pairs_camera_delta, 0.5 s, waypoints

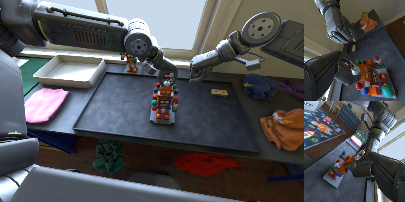R 152 -71 415, -9 60 79, -99 -14 0, 0, tips 29 55 86, 17 35 53, 4 34 53, -8 31 50, -18 32 46. L 57 -69 446, -1 62 79, -94 27 -23, 19, tips 12 -25 104, 20 -57 105, 5 -56 104, -8 -34 48, -18 -35 44. Base. Camera 554, 0 -61 -79

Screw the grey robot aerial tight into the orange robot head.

R: position x=+0 y=+0 z=+0 rotation rx=+0.0 ry=+0.3 rz=+0.0 thumb thumb_x=+0 thumb_y=+0 thumb_z=+0 middle middle_x=+1 middle_y=+0 middle_z=+0 ring ring_x=+0 ring_y=+0 ring_z=+0 little little_x=+0 little_y=-1 little_z=+1 | L: position x=+1 y=-2 z=+1 rotation rx=-0.5 ry=+39.0 rz=+48.3 grip=-14 thumb thumb_x=+1 thumb_y=-9 thumb_z=-3 index index_x=-1 index_y=+7 index_z=-2 middle middle_x=+0 middle_y=+3 middle_z=-1 ring ring_x=+0 ring_y=+0 ring_z=+0 little little_x=+0 little_y=-1 little_z=-1 | base forward=+0 left=+0 turn_left=+0.0
